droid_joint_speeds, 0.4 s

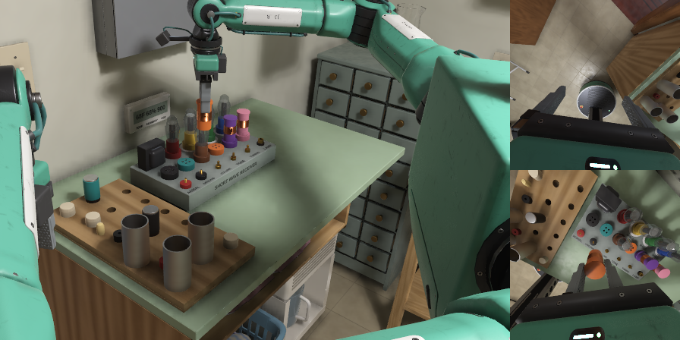R joints 108 73 -104 97 -84 93 7, 549 -496 1140, 0 1 -100, 29 -96 -1, 36. L joints 92 31 -80 91 -88 101 -120, 622 135 1165, 0 0 -100, 0 -100 0, 110. Torso joints 730. Base. Camera 310 555 1572, 9 -87 -49, -99 -14 6

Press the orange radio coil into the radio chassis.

[0.12, 0.13, -0.07, -0.46, -0.04, 0.10, -0.60, 1.00, 0.00, 0.00, 0.00, 0.00, 0.00, 0.00, 0.00, 0.00, 0.000, 0.000, 0.000, 0.000]
